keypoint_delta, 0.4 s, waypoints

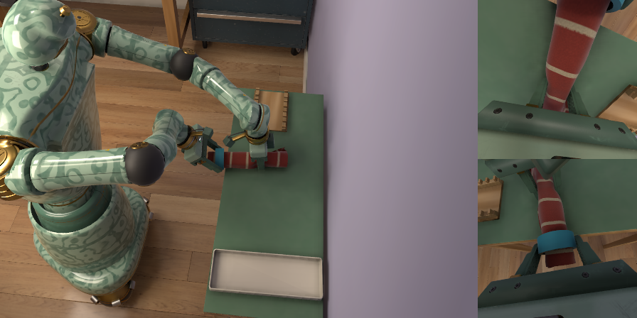R -61 1112 775, 64 77 0, 0 0 -100, 65. L 71 1118 776, 12 99 1, 0 -1 100, 36. Base. Camera 1133, 0 82 57, 100 0 0

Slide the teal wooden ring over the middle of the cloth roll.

R499498504504499482497499502 L492499495489501495484501504 B500500500
